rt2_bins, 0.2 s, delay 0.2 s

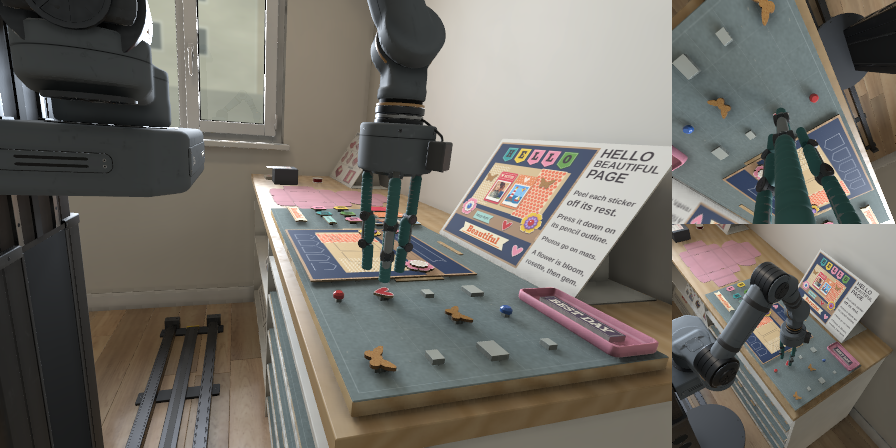R 423 -105 70, 0 1 -100, -98 -18 -1, 40. Base. Camera 218 -561 251, 26 93 -25, 97 -25 7

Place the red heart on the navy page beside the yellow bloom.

0 128 128 127 128 128 126 175 128 128 128
